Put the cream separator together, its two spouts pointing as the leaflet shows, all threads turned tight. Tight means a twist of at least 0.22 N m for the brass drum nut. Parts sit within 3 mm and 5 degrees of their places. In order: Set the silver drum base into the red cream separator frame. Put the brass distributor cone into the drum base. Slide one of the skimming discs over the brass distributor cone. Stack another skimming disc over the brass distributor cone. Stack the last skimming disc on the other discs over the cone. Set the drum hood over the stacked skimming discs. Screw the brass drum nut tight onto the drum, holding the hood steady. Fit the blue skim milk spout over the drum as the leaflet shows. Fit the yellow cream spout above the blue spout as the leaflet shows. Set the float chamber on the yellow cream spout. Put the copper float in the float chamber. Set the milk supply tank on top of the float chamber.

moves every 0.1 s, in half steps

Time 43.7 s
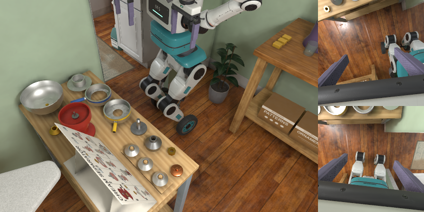C548 R459655540500600500444500583128e447601613 L530651488500600500444500583128e599608504

hold
B500500503
B500500510
B500500520
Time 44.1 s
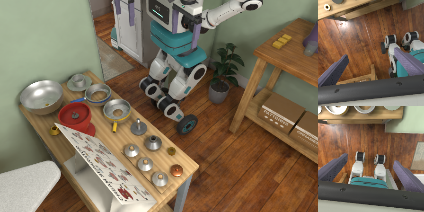C548 R460655539500600500442500582128e447601612 L532651488500600500442500581128e601608505

L502500499 B500500530
R502500499 B500500539
B500500548
B500500555
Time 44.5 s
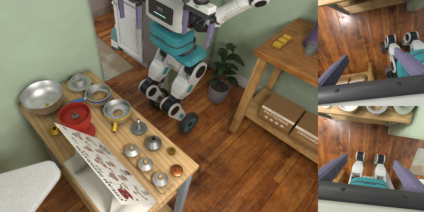C548 R469655530500600500432500573128e446601602 L547651489500600500432500573128e611608513

L502500499 B500500562
B500500567
R501500498 B500500572
B500500575
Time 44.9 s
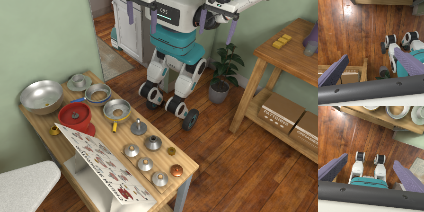C548 R485655518500600500418500557128e447601584 L570651495500600500418500557128e627608531

B500500577
L501500502 B500500578
B500500578
B500500576
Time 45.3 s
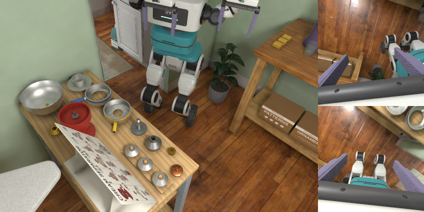C548 R503655509500600500408500538128e453601563 L591651505500600500408500538128e641609556

B500500572
B500500568
B500500563
B500500556
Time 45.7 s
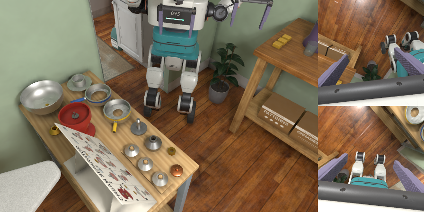C548 R525655505500600500401500516128e462601547 L612651522500600500401500515128e647609580

R498500501 B500500548
L499500498 B500500540
B500500531
B500500522
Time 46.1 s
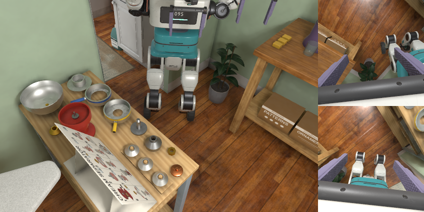C548 R536655505500600500400500504128e469601539 L620651531500600500400500504128e648609595

L498500499 B500500512
R498500501 B502500506
B511500512
B523500525
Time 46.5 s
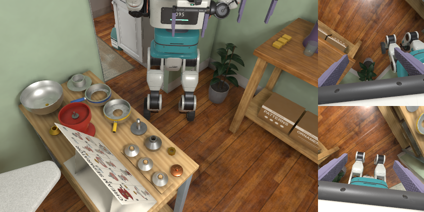C548 R539655503500600499400500500128e471601535 L622650532500600500400500500128e648608597

B535501539
L501502498 B545502551
L502500499 B553503560
R504502499 B559504566
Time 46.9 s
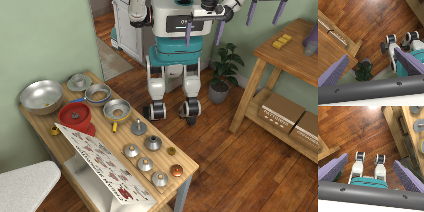C548 R556655484500600500401500484128e482601507 L633650526500600500401500483128e648608596

L502500499 B562504570
R502500499 B561504570
B558504567
B553503560
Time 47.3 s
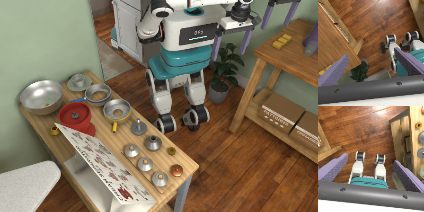C548 R582655464500600500407500463128e505601471 L648650522500600500407500463128e648608593

B546502552
B536502541
B524501528
L499500502 B512500514
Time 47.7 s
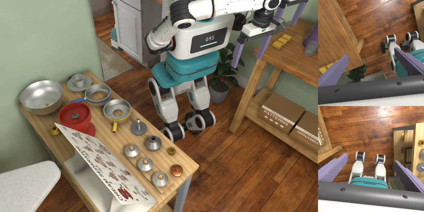C548 R598655456500600500412500453128e523601452 L657651521500600500412500453128e648608592

R496498501 B503500501
L498498499 B502500490
B505500482
L501502498 B509500474
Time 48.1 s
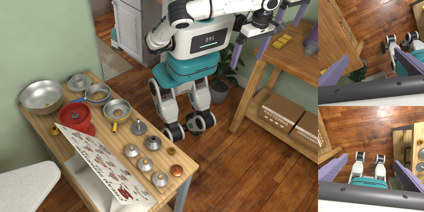C548 R595655453500600500410500456128e522601451 L657650516500600500410500456128e650608588

R499502498 L501502498 B512500466
L499500498 B515499458
R498500499 B517499450
B519499444
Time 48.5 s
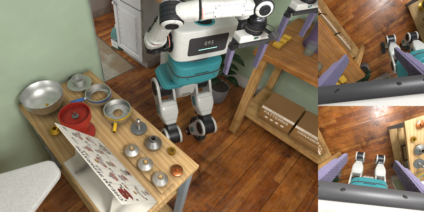C548 R585655441500600500405500469128e513601449 L656651494500600500405500469128e659608568

B520499438
B522499433
B524498429
R499500498 L499500498 B525498425
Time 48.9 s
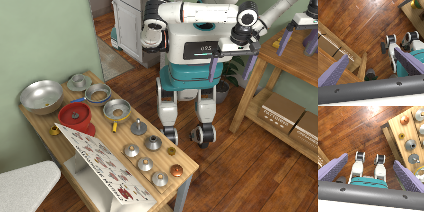C548 R568655425500600500400500490128e500601449 L648651462500600500401500490128e667608536

B525498423
B526498421
B526498420
B526498420
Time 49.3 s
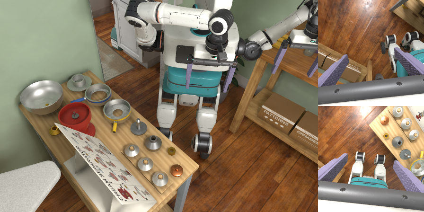C548 R545655412500600500401500515128e485601452 L632651429500600500401500515128e668608495

B526498422
B525498425
B524499428
B522499431
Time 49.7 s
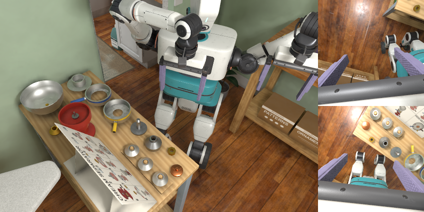C548 R521655406500600500407500537128e471601459 L609651402500600500407500537128e659608458

B521499436
B519499442
B517499449
B515499456
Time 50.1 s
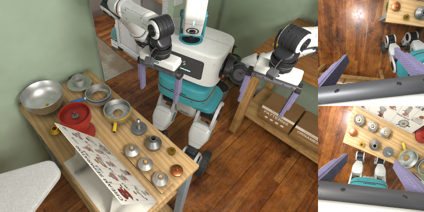C548 R502655405500600500415500553128e462601466 L588651386500600500415500553128e646608430

B512499463
R502500499 B509500471
L502500501 B507500479
B504500488
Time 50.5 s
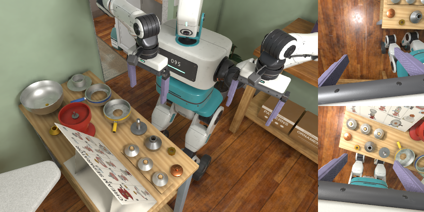C548 R493655406500600500420500560128e458601470 L577651379500600500420500560128e638608418

L502500501
hold
hold
hold
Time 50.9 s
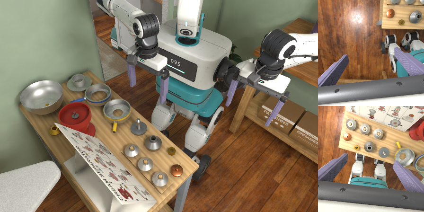C548 R493655406500600500420500560128e457601471 L577651380500600500420500560128e638608417

hold
hold
R496520509500508500460 L506522498500498500460
R491544519500518500460 L511548495500494500500
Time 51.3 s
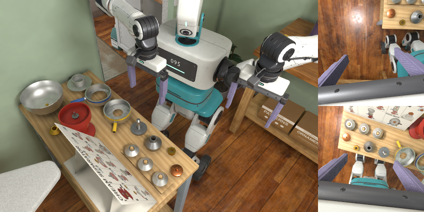C548 R493657407500600500421500562128e456601471 L578653379500600500419500559128e639609416

R485566529500528500460 L515572494500490500500
R483582536500534500460e467500530 L518588491500490500500e533546491
R484588538500536500460e471500531 L520594490500490500500e531548493
R484588538500536500465e474502526 L523596492500488500500e530550496
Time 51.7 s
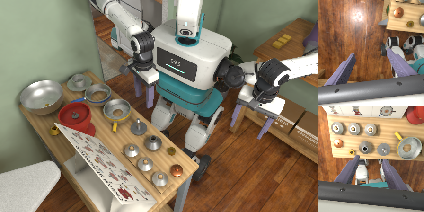C548 R489677415500600500442500581053e449601477 L582674377500600500414500552088e646619414

R482590538500538500500e477504521 L522596490500488500500e527546499
R482590540500538500500e480504518 L520596490500488500500e522536504
R482588540500536500500e485502514 L521596492498488499500e517524510
R482588540499536498500e490502509 L523596492498488499500e511514511
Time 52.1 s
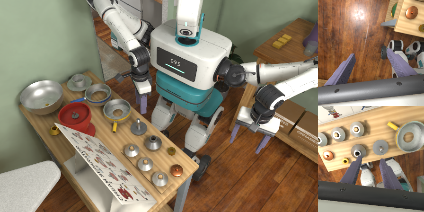C548 R485697424500600500467500595050e445602481 L587696375500600500410500543088e651628415

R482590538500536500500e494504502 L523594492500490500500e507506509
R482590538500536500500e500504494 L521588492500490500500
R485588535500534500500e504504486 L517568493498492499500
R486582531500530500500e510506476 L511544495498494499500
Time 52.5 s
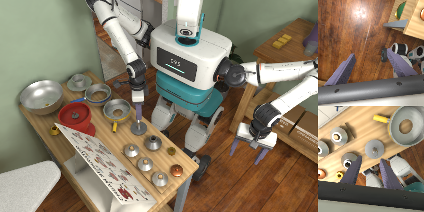C548 R481717432500600500494500600050e445603480 L591713374500600500407500537088e651629415

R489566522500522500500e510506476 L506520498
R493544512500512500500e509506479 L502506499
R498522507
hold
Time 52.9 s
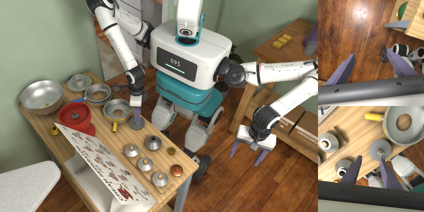C548 R480726435500600500502500600050e447604476 L592715373500600500407500537088e651629415

R500500500500500500500
hold
R499498502500502500500
R493496519500508500500
R487494535500514500500e486494531
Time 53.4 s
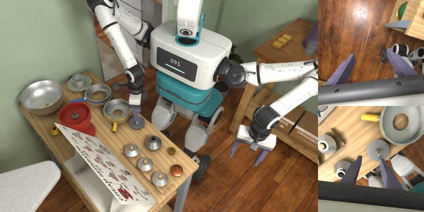C548 R479725438500600500507500600050e446604477 L592715373500600500407500537088e651629415

R485498537500516500500e474502532
R489506534500516500500e473508524
R493506521e485506513
hold
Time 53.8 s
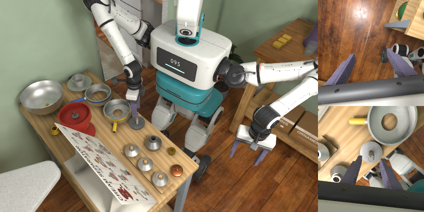C548 R477726444500600500515500599050e442604483 L592715373500600500407500537088e651629415

hold
hold
R500520500e491516484
R500542500e483534467
R500560500e476548457
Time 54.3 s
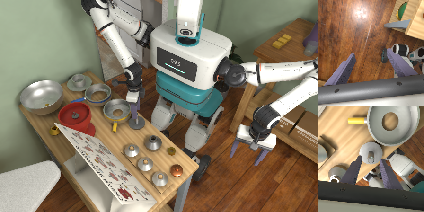C548 R477730444500600500515500599050e440608479 L592715373500600500407500537088e651629415

R500564500e474558458
R500550500e479550469
R500532500e486532481
R500514500e493516491
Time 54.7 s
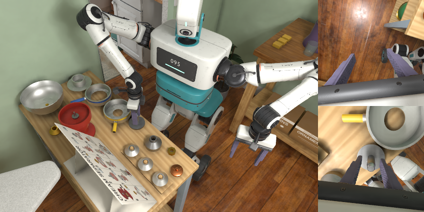C548 R477741444500600500515500599050e435618472 L592715373500600500407500537088e651629415

R500504500 L500500500
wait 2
R500500500500500500460
R500500500500500500460
R500500500500500500460
hold
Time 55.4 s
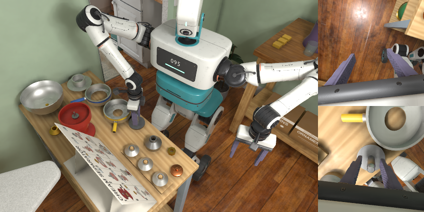C548 R477742444500600500515500599050e435619472 L592715373500600500407500537088e651629415

hold
R500500500500500500467
hold
hold
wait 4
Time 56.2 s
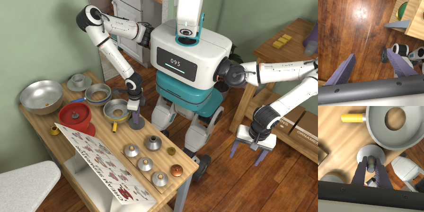C548 R477742444500600500515500599022e435619472 L592715373500600500407500537088e651629415

R500474500e482502524
R500444500e462508550
R493420498e462498567
R482410495
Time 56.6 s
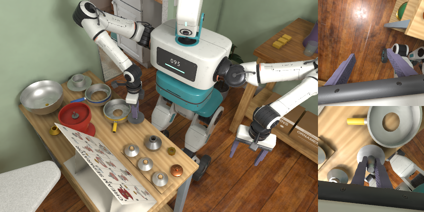C548 R476729443500600500515500599022e429619481 L591715373500600500407500537088e651629415

R462416490
R440428486
R422438482
R413444479
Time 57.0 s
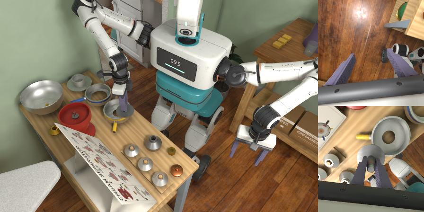C548 R462713440501600500515500599022e424618497 L591715373500600500407500537088e651629415

R406448476
R404450477e493506535
R404452475e490514524
R402456475e485526513
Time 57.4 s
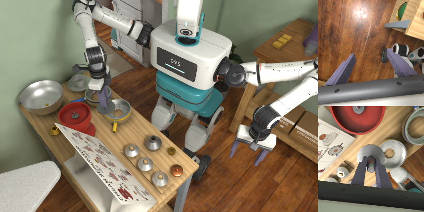C548 R440702435501600500515500599022e420622506 L592715373500600500407500537088e651629415

R397466475
R397476475
R399482474
R404488475
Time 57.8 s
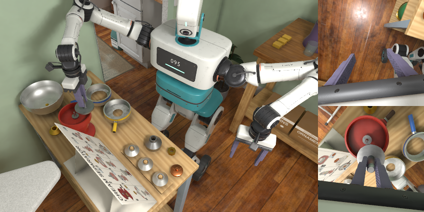C548 R418698430501600500515500599022e418626505 L592715373500600500407500537088e651629415

R424500480
R448510485
R473508491
hold
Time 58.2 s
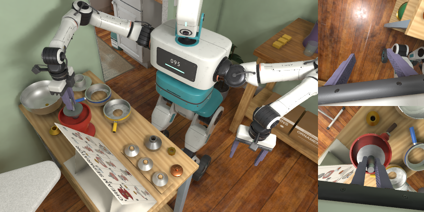C548 R408699427500600500515500599022e417629502 L591715373500600500407500537088e651629415

hold
hold
R500512500e501498498
R500526500
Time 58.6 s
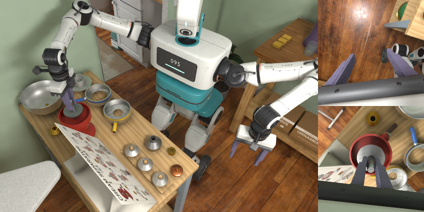C548 R408701427500600500515500599022e417628502 L592715373500600500407500537088e651629415

R501532498
R500534500
R500528500
R500516500
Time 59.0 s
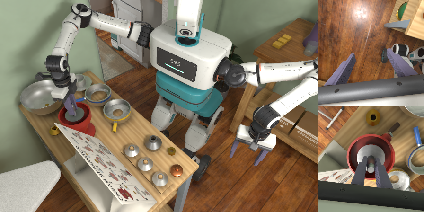C548 R408708427500600500515500599022e416631501 L591715373500600500407500537088e651629415

R502506499
hold
hold
hold
R500502500500502500523
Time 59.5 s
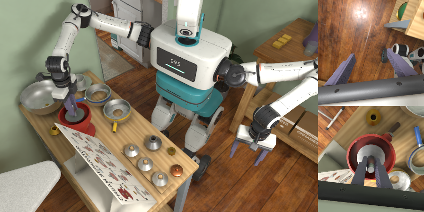C548 R408709427500600500515500599022e416631501 L592715373500600500407500537088e651629415

hold
hold
hold
hold
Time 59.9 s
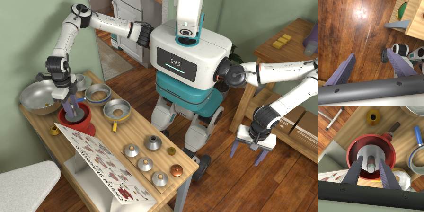C548 R408709427500600500516500599045e416631501 L592715373500600500407500537088e651629415

hold
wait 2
R498474501500500500539
R496448501
R492436500
